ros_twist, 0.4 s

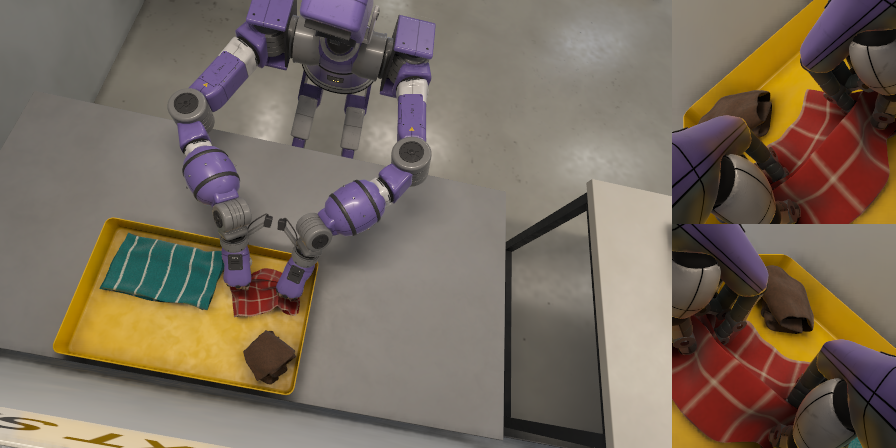R 710 -115 823, 1 0 -100, 97 23 1, 0, tips 15 41 123, 16 57 125, 6 45 62, -10 43 56. L 708 0 823, 0 0 -100, -98 22 0, 0, tips 16 -41 123, 21 -58 125, 7 -45 62, -10 -43 55. Base. Camera 928 43 1882, -37 4 -93, -18 98 12

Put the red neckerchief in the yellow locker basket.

right_twist: {linear: {x: 0.000, y: 0.000, z: 0.000}, angular: {x: 0.00, y: 0.00, z: 0.00}}
right_gripper: {position: 0.045}
right_thumb: {thumb_x: -0.005, thumb_y: -0.155, thumb_z: 0.025}
right_index: {index_x: -0.015, index_y: 0.140, index_z: 0.025}
right_middle: {middle_x: 0.000, middle_y: -0.003, middle_z: 0.027}
right_ring: {ring_x: 0.000, ring_y: -0.006, ring_z: 0.015}
left_twist: {linear: {x: 0.002, y: 0.000, z: 0.000}, angular: {x: 0.00, y: 0.00, z: 0.00}}
left_gripper: {position: 0.054}
left_thumb: {thumb_x: -0.005, thumb_y: 0.164, thumb_z: 0.028}
left_index: {index_x: -0.008, index_y: -0.159, index_z: 0.025}
left_middle: {middle_x: -0.003, middle_y: -0.002, middle_z: 0.022}
left_ring: {ring_x: 0.003, ring_y: 0.009, ring_z: 0.021}
cmd_vel: {linear: {x: 0.000, y: 0.000}, angular: {z: 0.000}}
